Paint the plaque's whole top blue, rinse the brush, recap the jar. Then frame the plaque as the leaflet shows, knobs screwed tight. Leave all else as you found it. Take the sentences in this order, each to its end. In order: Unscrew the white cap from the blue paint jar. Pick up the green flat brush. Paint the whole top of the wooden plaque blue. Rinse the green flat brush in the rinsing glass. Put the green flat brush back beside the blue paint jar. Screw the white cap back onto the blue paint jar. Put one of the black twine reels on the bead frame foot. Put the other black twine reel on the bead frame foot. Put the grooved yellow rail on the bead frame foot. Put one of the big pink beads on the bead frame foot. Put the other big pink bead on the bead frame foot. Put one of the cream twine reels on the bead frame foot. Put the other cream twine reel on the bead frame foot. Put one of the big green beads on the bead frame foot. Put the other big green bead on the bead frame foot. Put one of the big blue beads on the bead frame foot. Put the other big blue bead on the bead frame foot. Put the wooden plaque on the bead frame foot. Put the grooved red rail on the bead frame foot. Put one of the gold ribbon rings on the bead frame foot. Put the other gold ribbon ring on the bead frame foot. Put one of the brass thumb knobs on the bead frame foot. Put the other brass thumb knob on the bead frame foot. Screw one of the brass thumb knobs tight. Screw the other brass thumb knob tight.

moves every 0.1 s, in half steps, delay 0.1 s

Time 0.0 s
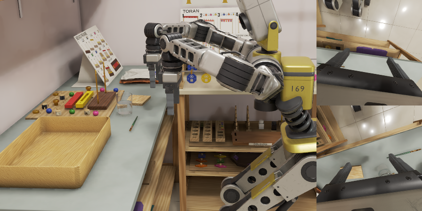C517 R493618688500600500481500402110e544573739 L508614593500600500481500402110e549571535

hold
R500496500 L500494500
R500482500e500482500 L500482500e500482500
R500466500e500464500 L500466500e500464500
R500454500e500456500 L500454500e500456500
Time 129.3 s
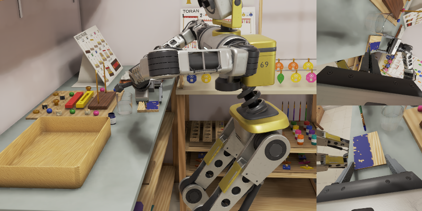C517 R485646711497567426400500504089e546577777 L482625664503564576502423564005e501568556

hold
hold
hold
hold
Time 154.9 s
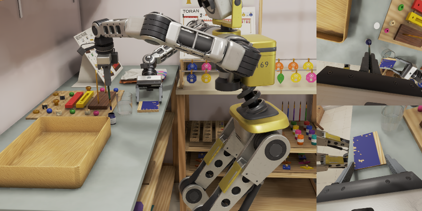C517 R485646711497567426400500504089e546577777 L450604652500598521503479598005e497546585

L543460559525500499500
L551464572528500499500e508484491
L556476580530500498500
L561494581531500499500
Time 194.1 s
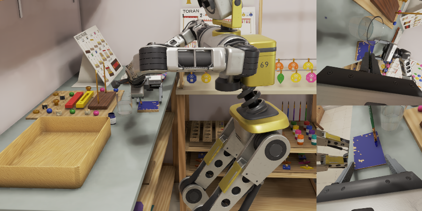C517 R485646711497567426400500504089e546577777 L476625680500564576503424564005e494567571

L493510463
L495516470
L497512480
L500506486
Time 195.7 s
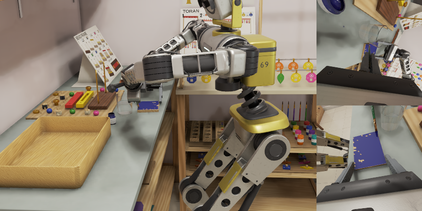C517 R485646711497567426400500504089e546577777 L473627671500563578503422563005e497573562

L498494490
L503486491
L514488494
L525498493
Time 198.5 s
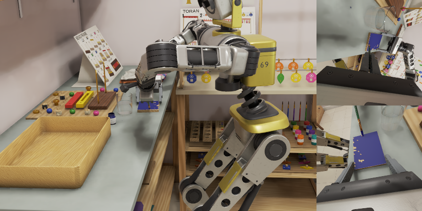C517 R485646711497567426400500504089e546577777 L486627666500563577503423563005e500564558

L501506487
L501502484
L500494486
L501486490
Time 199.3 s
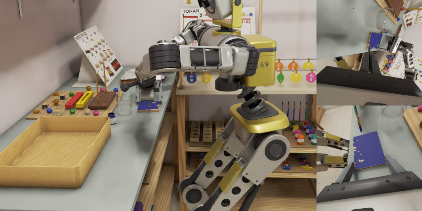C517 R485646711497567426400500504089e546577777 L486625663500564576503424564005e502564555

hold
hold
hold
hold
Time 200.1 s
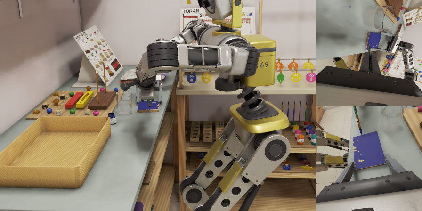C517 R485646711497567426400500504089e546577777 L487625669500564577502423564005e498560564

L509502587
L510504583
L506508561
L503514532
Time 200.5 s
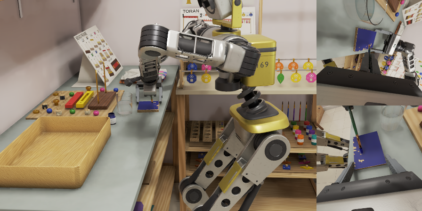C517 R485646711497567426400500504089e546577777 L489626687501564576503424564005e495553585

hold
L501508496
L500506489
L499504483
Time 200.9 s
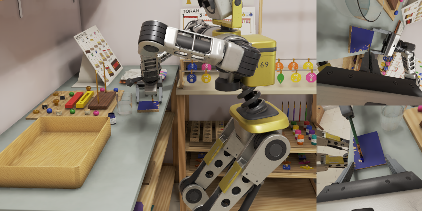C517 R485646711497567426400500504089e546577777 L489627689500563578503422563005e494553586

L501494484
L501484490
L504488504
L510502512
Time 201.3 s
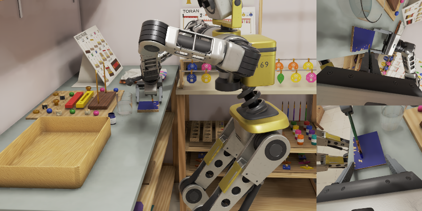C517 R485646711497567426400500504089e546577777 L489625687500564577503424564005e495551585

L509512514
L504514507
L501510499
L501508493
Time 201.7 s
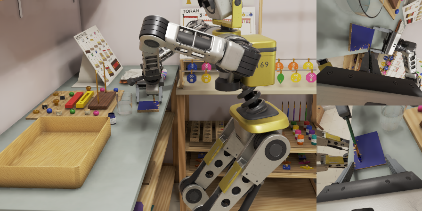C517 R485646711497567426400500504089e546577777 L491627689500564577503423563005e495549589

L501506490
L501504487
L501504487
L500502489
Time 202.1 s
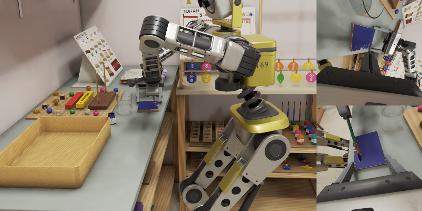C517 R485646711497567426400500504089e546577777 L491627688500563578502422563005e496549587

L500494489
L500486492
L497490492
L494502489
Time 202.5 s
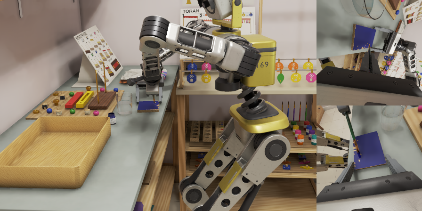C517 R485646711497567426400500504089e546577777 L490625686500564576503424564005e496549584

L495510490
L497514494
L497510494
L498508490
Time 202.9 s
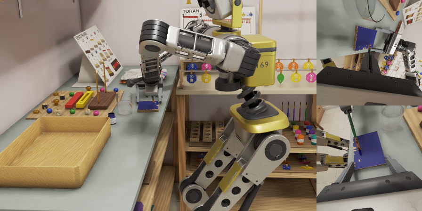C517 R485646711497567426400500504089e546577777 L490627684500563577503423563005e495553581

L500504489
L500502489
L498494490
L500486492
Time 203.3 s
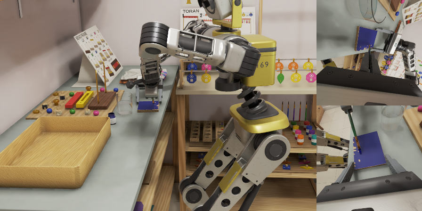C517 R485646711497567426400500504089e546577777 L489627682500564577502423564005e496553579

L504490496
L508502497
L507512498
L504512498
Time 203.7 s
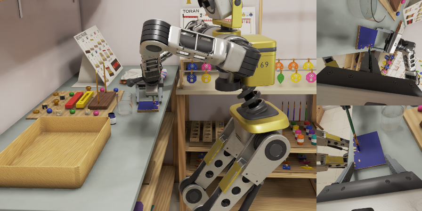C517 R485646711497567426400500504089e546577777 L491627681500564577502423564005e496550580

L501508496
L501506493
L501506490
L501504490
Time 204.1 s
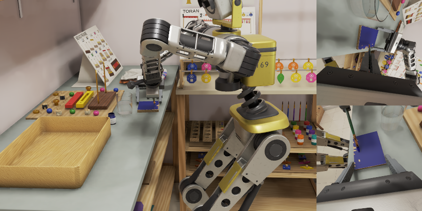C517 R485646711497567426400500504089e546577777 L491627680500563578503422563005e496551578

L501494490
L503486491
L507488501
L511500505
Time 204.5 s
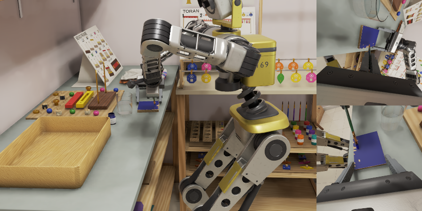C517 R485646711497567426400500504089e546577777 L492625679500564576502424564005e497549577

L511510505
L507516501
L503510497
L503508491
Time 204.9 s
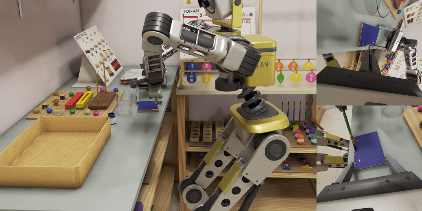C517 R485646711497567426400500504089e546577777 L493627679500563577503423563005e498546581

L502506489
L501504484
L500504486
L500504486
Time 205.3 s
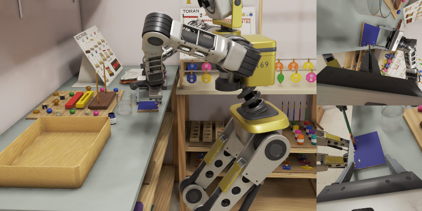C517 R485646711497567426400500504089e546577777 L493627677500563578503422563005e498547578

L500504486
L500502486
L500494489
L498486490e505508474
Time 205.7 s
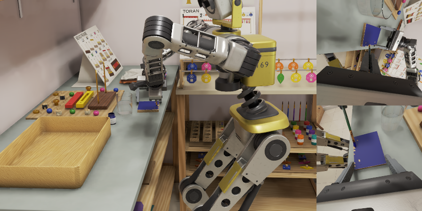C517 R485646711497567426400500504089e546577777 L493627675500563577503423563005e498548574

L492488485e503526462
L488500478e501540455
L488510481e500538465
L491516486e499530480
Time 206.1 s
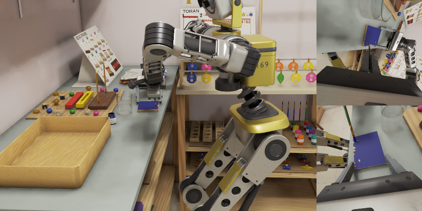C517 R485646711497567426400500504089e546577777 L491626671500564576502424564005e499555566

L495512490e501518487
L497508489
L497504489
L498502487
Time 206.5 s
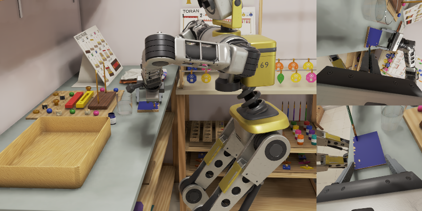C517 R485646711497567426400500504089e546577777 L491627669500563578503422563005e499559562

L498494490
L498484493
L500486497
hold
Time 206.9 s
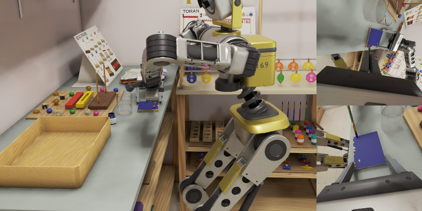C517 R485646711497567426400500504089e546577777 L490625667500565576503424564005e500558561

hold
hold
hold
hold
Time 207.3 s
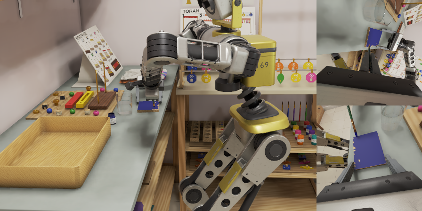C517 R485646711497567426400500504089e546577777 L490625667500564577503423564005e500558561

hold
L502500515
L505500535
L509502558
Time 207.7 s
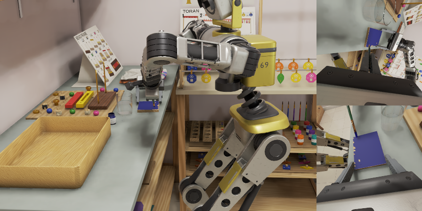C517 R485646711497567426400500504089e546577777 L491625669500564577502423564005e499555566

L510502575
L514502582
L513504577
L507508554
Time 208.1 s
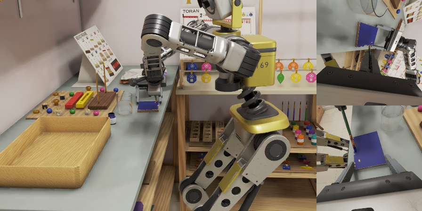C517 R485646711497567426400500504089e546577777 L494626686501564576503424564005e498543591

L502512530
L500510508
L501508496
L502506489
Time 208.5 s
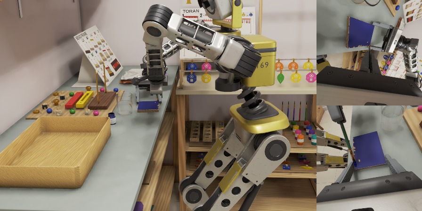C517 R485646711497567426400500504089e546577777 L494627692500563578503422563005e499542597

L501504484
L501504482
L501504482e503494491
L499504483e503494494
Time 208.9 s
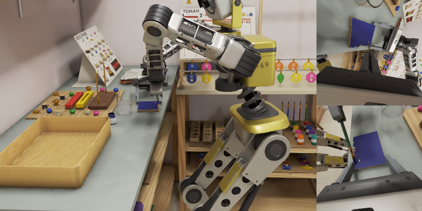C517 R485646711497567426400500504089e546577777 L494627689500563578502422563005e499542595

L501504484e501498490
L502504483
L501504482
L499504483
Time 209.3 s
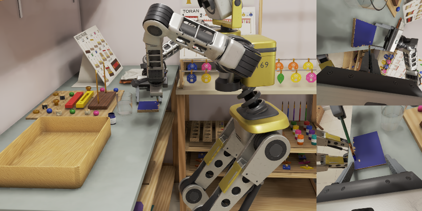C517 R485646711497567426400500504089e546577777 L494627686500563578503422563005e499542592

L501504484
L501504484
L499504483
L499504483
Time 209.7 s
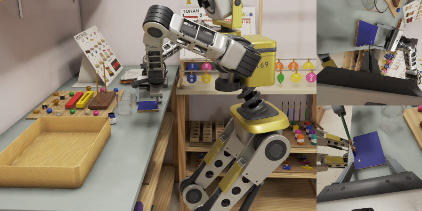C517 R485646711497567426400500504089e546577777 L494627682500563578502422563005e498543588

L499504483
L501504484
L502504483
L501504482
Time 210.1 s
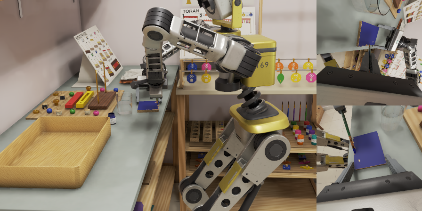C517 R485646711497567426400500504089e546577777 L494627680500563578502422563005e499543584

L499504483
L501504484
L501504484
L501504484
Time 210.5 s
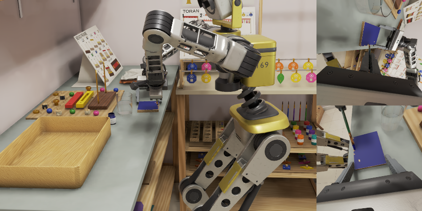C517 R485646711497567426400500504089e546577777 L494627677500563578502422563005e498545579

L499504483
L499504483
L499504483
L501504484
